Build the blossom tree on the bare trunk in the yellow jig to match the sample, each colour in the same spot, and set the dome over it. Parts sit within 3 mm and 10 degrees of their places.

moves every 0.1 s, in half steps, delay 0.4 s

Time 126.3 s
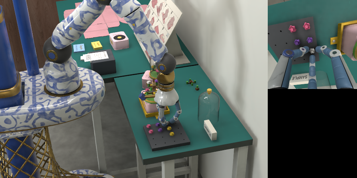C532 R516754601500600500547500588022t500481647i516510647m483510647e468629623

Rt500505500i495497500m505497500
Rt500505500
Rt500505500i495497500m505497500
Rt500501499i499499499m502499499
Rt500504498i495497497m506497497
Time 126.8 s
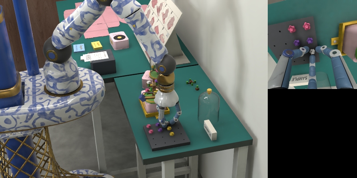C532 R516754600500600500547500588022t500481647i516509647m484509647e468630623

hold
Rm505497497
hold
hold
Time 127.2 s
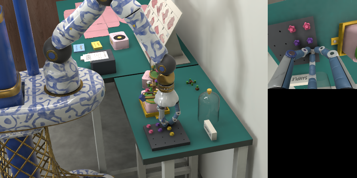C532 R516754600500600500547500588014t500485647i513507647m487507648e468630623

R500482500500498500500
R499466503500496500500
R498460510500490500500
R496462515500482500500
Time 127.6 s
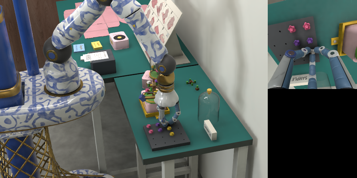C532 R516754600500600500547500588012t500486647i512507647m488507647e468630623

R497466521500474500500
R493468528501468502500
R494468529501464502500
R495468531500462500500
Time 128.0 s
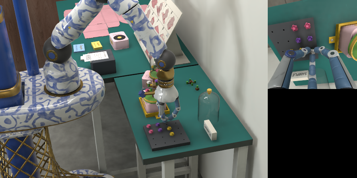C532 R516749601500600500543500590012t500486647i512507646m488507647e465627624

R493468532500462500500
R493468532500462500500
R494468529500464500500
R494468529503464501500
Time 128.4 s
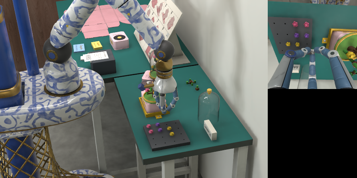C532 R515742606500600500523500597012t500486647i512507646m488507647e460622626

R494468529503462501500
R494468529501462502500
R495468531500462500500
R495468531500464500500
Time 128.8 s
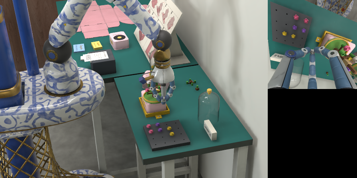C532 R514735613500600499496501600012t500486647i512507646m488507647e455618628

R493468532500464500500
R492468530500464500500
R493472528503464501500
R494476525503468501500
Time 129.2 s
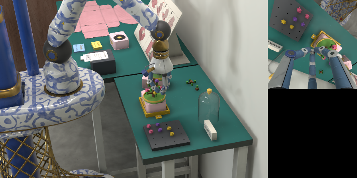C532 R513728619500600500469500595012t500486647i512507646m488507647e449615630

R499488521500476500500
R499500516500482500500
R498514510501488502500
R497522504
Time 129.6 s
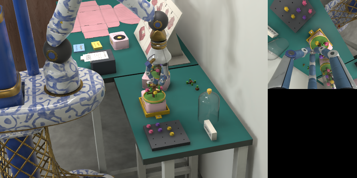C532 R511722626500600500445500583012t500486647i512507646m488507647e444613632

R498516501
R500508500i496498498m504497498
hold
hold
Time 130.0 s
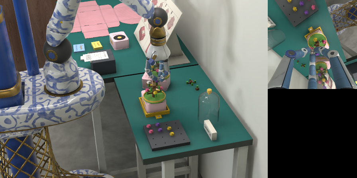C532 R511721629500600500433500575012t500486647i512507646m488507647e444613633

hold
hold
R500504500
R500510500
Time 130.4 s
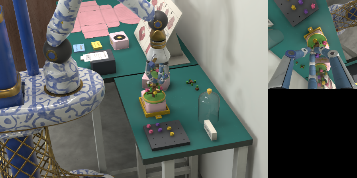C532 R511724629499600500433500574012t500486647i512507646m488507647e445613632

R500512500
R502510499
R500510500499500498500
R499512498
R499510498t500503499i497498499m503498499
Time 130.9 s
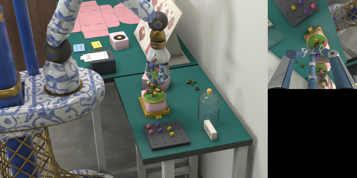C532 R511725629499600500433499574012t500486647i512507646m488507647e446614632

R500506500t500501500i499499500m501499500
Rt500499500i501500500m499500500
Rt500499500i501501500m499501500
Rt500498499i502501499m498501499
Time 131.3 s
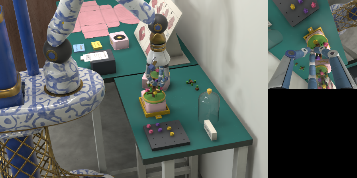C532 R511727629500600500433500574012t500486647i512507646m488507647e447614632

Rt500497500i502502500
Rt500496500i503502500m497502500
hold
hold
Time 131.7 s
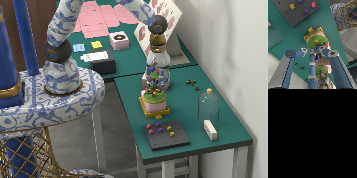C532 R511728629500600500433500574015t500484647i513507647m486508647e448614632

hold
hold
hold
hold
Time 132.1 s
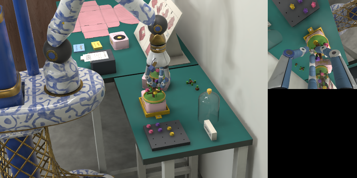C532 R511728629500600500433500574022t500480647i516509647m484509647e447614632

R500482500
R499464498
R500458496500504500500
R500466491500510500500
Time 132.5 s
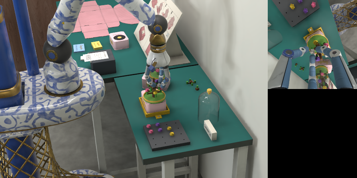C532 R511728629500600500433500574023t500480647i516510647m483510647e447614632

R499484485500518500500
R498502477500528500500
R498514472501534502500
R497520470501538502500
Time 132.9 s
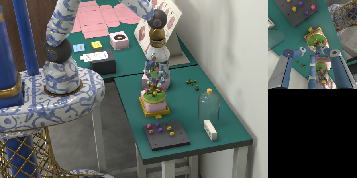C532 R511721628500600500436500577023t500480647i517510647m483510647e443612633

R498522468500538500500
R495524467500540500500
R495526467498540501500
R498526468498538501500
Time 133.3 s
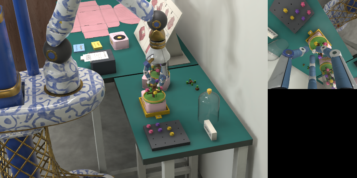C532 R510723623500600500455500589023t500480647i517510647m483510647e444613631

R498526468500538500500
R498526468499540498500
R496526469499540498500
R496526469498538501500
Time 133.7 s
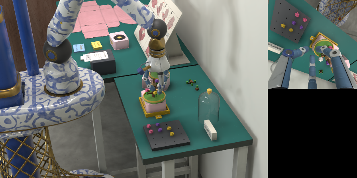C532 R509727617499600500479500598023t500480647i517510647m483510647e447614630

R496526469498538501500
R498526468500540500500
R496526469500540500500
R496526469500538500500
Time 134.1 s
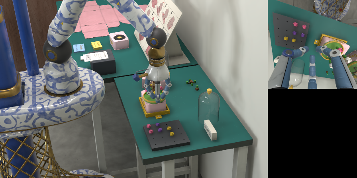C532 R508734610500600500510500599023t500480647i517510647m483510647e451617627

R497528470499534498500
R497526475497530499500
R498526481498522501500
R499524489500514500500
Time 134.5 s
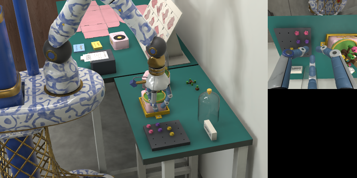C532 R508739604500600501535500594023t500480647i517510647m483510647e454619626

R500516496
R499508498500502500500
hold
hold
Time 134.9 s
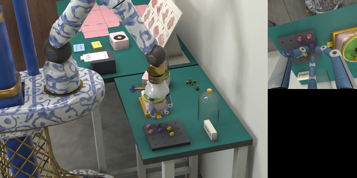C532 R507744599500600500553500585023t500480647i517510647m483510647e458621624

hold
R498512501
R499526503
R501534502
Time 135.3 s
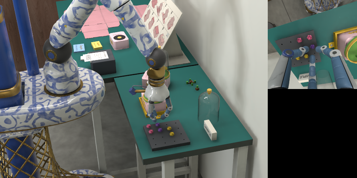C532 R507746598500600500554500584023t500480647i517510647m483510647e459623623

R500530500
R500522500
R500512500
R500506500
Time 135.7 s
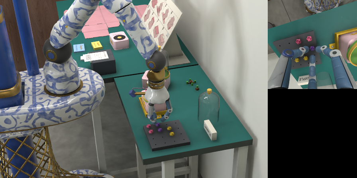C532 R507750599500600500554500584023t500480647i517510647m483510647e461624622

hold
hold
Rt500503500i497498500m503498500
Rt500506500i495497500m505497500
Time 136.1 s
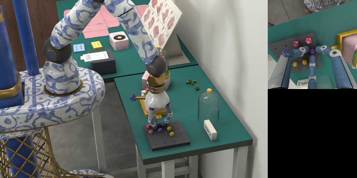C532 R507754599500600500554500584023t500480647i517510647m483510647e464626621

hold
Rt500506500i495497500m505497500
Rt500502499i499499499m502499499
Rt500504498i495497497m506497497
hold
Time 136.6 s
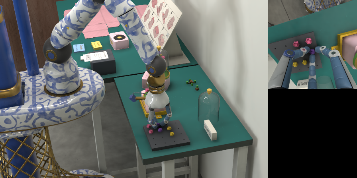C532 R507754599500600500554500584016t500484647i514508647m486508647e464626621

Rm505497497
hold
hold
R500482500
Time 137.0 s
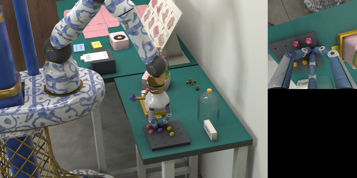C532 R507754599500600500554500584013t500486647i512507647m488507647e464626621

R500464504
R495450518
R494444534
R492436553
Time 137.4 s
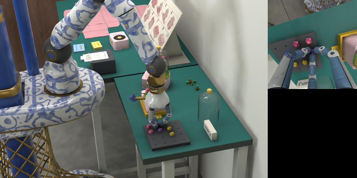C532 R507754599500600500554500584012t500486647i512507647m488507647e464626621

R489430565
R487428570
R487428570
R489436565
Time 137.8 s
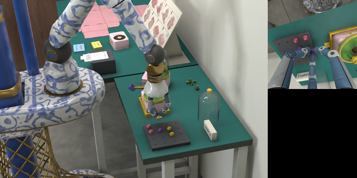C532 R506743604500600500554500584012t500486647i512507647m488507647e458621625

R490444558
R493464545
R496482533
R496500520
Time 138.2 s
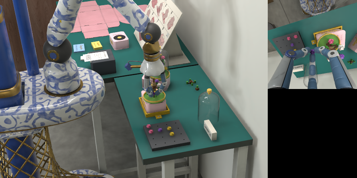C532 R504726620501600500554500584012t500486647i512507647m488507647e443612635

R498512510
R500512504
R501508502
hold
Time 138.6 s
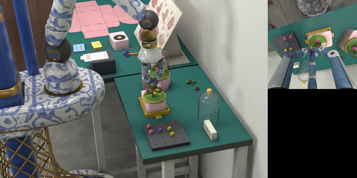C532 R503722627500600500554500584012t500486647i512507647m488507647e438610637

hold
hold
R500502500
R500506500
